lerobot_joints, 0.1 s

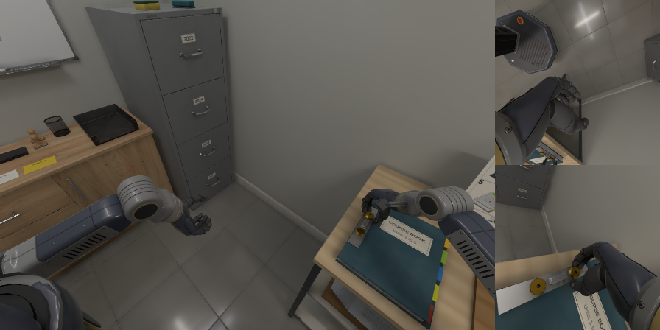R joints 64 62 -79 87 56 -61 7, 561 -308 45, 0 0 -100, 98 21 0, 27, tips 10 26 124, 24 66 125, 6 69 125, -10 43 56, -22 42 51. L joints 77 66 -92 124 61 -75 -154, 446 217 102, 84 -34 -43, 43 -9 90, 47, tips 15 -16 124, 21 -78 125, 4 -78 125, -13 -78 122, -28 -80 109. Torso joints 527. Base. Camera 115 16 596, 73 14 -66, 19 -98 0
{"right_j1.pos": 64.4, "right_j2.pos": 61.5, "right_j3.pos": -79.4, "right_j4.pos": 87.4, "right_j5.pos": 56.5, "right_j6.pos": -61.2, "right_j7.pos": 7.0, "right_grip.pos": 28, "right_thumb_x.pos": 10.2, "right_thumb_y.pos": 25.6, "right_thumb_z.pos": 124.5, "right_index_x.pos": 24.2, "right_index_y.pos": 66.1, "right_index_z.pos": 125.4, "right_middle_x.pos": 6.4, "right_middle_y.pos": 69.2, "right_middle_z.pos": 125.3, "right_ring_x.pos": -10.1, "right_ring_y.pos": 43.0, "right_ring_z.pos": 55.9, "right_little_x.pos": -21.8, "right_little_y.pos": 41.6, "right_little_z.pos": 51.0, "left_j1.pos": 77.5, "left_j2.pos": 66.1, "left_j3.pos": -91.7, "left_j4.pos": 124.1, "left_j5.pos": 61.0, "left_j6.pos": -75.2, "left_j7.pos": -154.3, "left_grip.pos": 49, "left_thumb_x.pos": 15.1, "left_thumb_y.pos": -16.0, "left_thumb_z.pos": 124.4, "left_index_x.pos": 21.1, "left_index_y.pos": -78.1, "left_index_z.pos": 125.4, "left_middle_x.pos": 4.1, "left_middle_y.pos": -77.9, "left_middle_z.pos": 125.5, "left_ring_x.pos": -12.6, "left_ring_y.pos": -78.2, "left_ring_z.pos": 121.8, "left_little_x.pos": -27.7, "left_little_y.pos": -80.2, "left_little_z.pos": 109.0, "t1.pos": 527.2, "forward.pos": 0.0, "left.pos": 0.0, "turn_left.pos": 0.0}

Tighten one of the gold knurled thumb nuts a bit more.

{"right_j1.pos": 64.4, "right_j2.pos": 62.2, "right_j3.pos": -78.8, "right_j4.pos": 87.9, "right_j5.pos": 57.6, "right_j6.pos": -62.0, "right_j7.pos": 6.4, "right_grip.pos": 29, "right_thumb_x.pos": 10.3, "right_thumb_y.pos": 25.3, "right_thumb_z.pos": 124.5, "right_index_x.pos": 23.8, "right_index_y.pos": 65.4, "right_index_z.pos": 125.3, "right_middle_x.pos": 6.4, "right_middle_y.pos": 70.2, "right_middle_z.pos": 125.6, "right_ring_x.pos": -10.1, "right_ring_y.pos": 42.7, "right_ring_z.pos": 56.8, "right_little_x.pos": -21.2, "right_little_y.pos": 40.8, "right_little_z.pos": 51.3, "left_j1.pos": 77.5, "left_j2.pos": 66.1, "left_j3.pos": -91.7, "left_j4.pos": 124.1, "left_j5.pos": 61.0, "left_j6.pos": -75.2, "left_j7.pos": -154.3, "left_grip.pos": 49, "left_thumb_x.pos": 15.3, "left_thumb_y.pos": -16.5, "left_thumb_z.pos": 124.4, "left_index_x.pos": 21.2, "left_index_y.pos": -78.3, "left_index_z.pos": 125.4, "left_middle_x.pos": 4.2, "left_middle_y.pos": -77.4, "left_middle_z.pos": 125.7, "left_ring_x.pos": -12.6, "left_ring_y.pos": -78.0, "left_ring_z.pos": 121.7, "left_little_x.pos": -27.8, "left_little_y.pos": -80.7, "left_little_z.pos": 109.0, "t1.pos": 527.3, "forward.pos": 0.0, "left.pos": 0.1, "turn_left.pos": 0.0}
